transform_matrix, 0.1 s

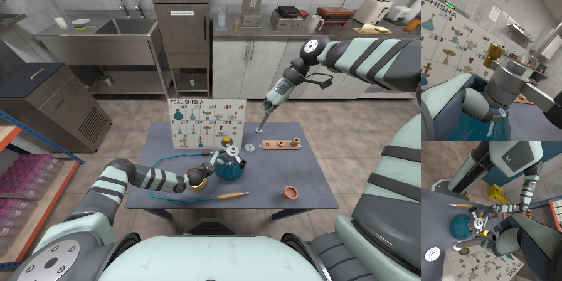R 510 -216 1098, 21 1 -98, -65 75 -13, 3, tips 13 29 104, 13 52 105, 6 37 53, -8 36 47. L 453 -98 847, 9 -97 -22, -100 -9 0, 50, tips 14 -10 104, 18 -70 106, 4 -76 105, -10 -85 102. Base. Head 0 55. Camera 127 -1 1460, 57 0 -82, 0 -100 0
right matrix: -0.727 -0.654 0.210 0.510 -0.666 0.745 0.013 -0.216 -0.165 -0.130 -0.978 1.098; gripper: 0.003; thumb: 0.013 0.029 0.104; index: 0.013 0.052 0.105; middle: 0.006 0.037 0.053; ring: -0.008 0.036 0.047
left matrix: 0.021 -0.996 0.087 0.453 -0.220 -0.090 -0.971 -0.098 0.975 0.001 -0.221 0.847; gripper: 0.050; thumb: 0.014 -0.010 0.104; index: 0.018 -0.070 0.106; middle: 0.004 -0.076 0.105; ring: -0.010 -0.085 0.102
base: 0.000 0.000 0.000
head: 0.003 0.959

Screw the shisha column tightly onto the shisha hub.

right matrix: -0.605 -0.767 0.213 0.502 -0.781 0.624 0.032 -0.200 -0.157 -0.147 -0.977 1.105; gripper: 0.000; thumb: 0.014 0.045 0.098; index: 0.015 0.036 0.099; middle: 0.006 0.037 0.054; ring: -0.008 0.035 0.047
left matrix: 0.019 -0.996 0.088 0.452 -0.220 -0.091 -0.971 -0.098 0.975 -0.001 -0.221 0.846; gripper: 0.035; thumb: 0.011 -0.038 0.098; index: 0.018 -0.054 0.104; middle: 0.004 -0.066 0.104; ring: -0.011 -0.079 0.103
